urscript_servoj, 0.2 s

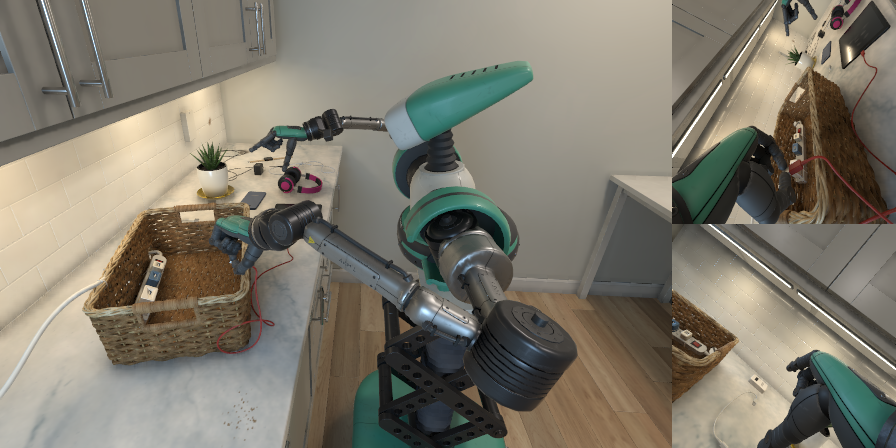R joints -6 95 34 132 58 -41 50, 522 -233 1137, 57 14 -81, 78 22 58, 69, tips 15 -10 124, 15 104 124, 6 44 74, -10 40 66, -21 39 60. L joints 73 97 -45 128 102 -43 -27, 478 275 1098, 52 3 -85, -53 79 -30, 0, tips 18 -36 106, 19 -54 108, 6 -43 69, -10 -41 61, -21 -40 55. Torso joints 218. Base. Camera 237 843 1494, 6 -88 -47, -100 -8 1
servoj([-0.1132, 1.6666, 0.5932, 2.3080, 1.0131, -0.7142, 0.8674]) # right
rq_move(71) # right
set_thumb([0.015, -0.010, 0.124]) # right
set_index([0.015, 0.104, 0.124]) # right
set_middle([0.006, 0.044, 0.074]) # right
set_ring([-0.010, 0.040, 0.066]) # right
set_little([-0.021, 0.039, 0.060]) # right
servoj([1.2694, 1.6975, -0.7884, 2.2316, 1.7816, -0.7462, -0.4762]) # left
rq_move(255) # left
set_thumb([0.018, -0.036, 0.106]) # left
set_index([0.019, -0.054, 0.108]) # left
set_middle([0.006, -0.043, 0.069]) # left
set_ring([-0.010, -0.041, 0.061]) # left
set_little([-0.021, -0.040, 0.055]) # left
set_torso([0.218])
set_base([0.000, 0.000, 0.0000])

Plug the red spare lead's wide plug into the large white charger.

rq_move(72) # right
set_thumb([0.015, -0.011, 0.124]) # right
set_index([0.015, 0.103, 0.125]) # right
servoj([1.2859, 1.6204, -0.7742, 2.1806, 1.9028, -0.8109, -0.6981]) # left
set_thumb([0.018, -0.039, 0.104]) # left
set_index([0.020, -0.050, 0.106]) # left
